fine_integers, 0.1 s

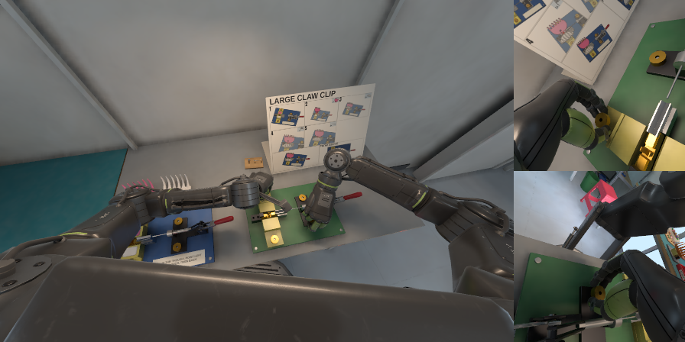R 295 -168 39, -3 11 -99, -98 19 5, 17, tips 14 29 124, 24 58 125, 6 64 125, -10 43 56, -22 42 51. L 375 3 41, 1 0 -100, -95 31 -1, 18, tips 15 -30 124, 24 -63 126, 5 -64 125, -10 -43 56, -22 -41 51. Base. Head 5 56. Camera 93 5 612, 55 5 -83, 9 -100 0
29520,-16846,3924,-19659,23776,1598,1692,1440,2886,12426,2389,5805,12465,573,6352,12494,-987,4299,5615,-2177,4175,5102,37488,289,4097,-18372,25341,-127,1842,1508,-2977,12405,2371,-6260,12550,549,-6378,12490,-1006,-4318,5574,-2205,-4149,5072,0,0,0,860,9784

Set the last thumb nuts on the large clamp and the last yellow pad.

29515,-16875,3880,-19657,23778,1596,183,1366,3706,12224,2360,5674,12419,561,5622,12199,-998,4324,5604,-2114,4088,5176,37528,313,4053,-18372,25342,-130,356,1663,-4061,12130,2289,-5752,12377,624,-5963,12350,-1036,-4257,5599,-2173,-4148,5064,-2,-2,1,858,9779
